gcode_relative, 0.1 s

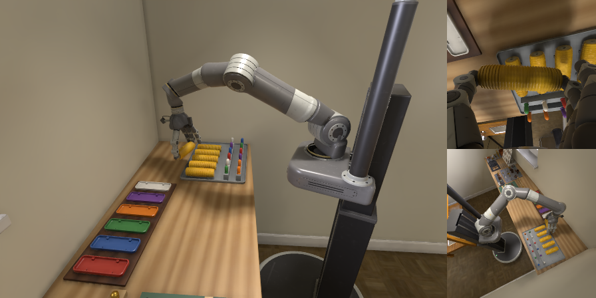R 678 68 144, -14 -1 -99, 7 -100 0, 131, tips 0 -80 177, 30 95 176, 0 74 179, -30 95 176. Base. Camera 16 959 660, 41 -81 -43, -89 -45 1

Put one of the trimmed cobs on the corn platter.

G91 G1 X0.7 Y18.1 Z-0.7 A0.1 B0.1 C-6.5 S116.4
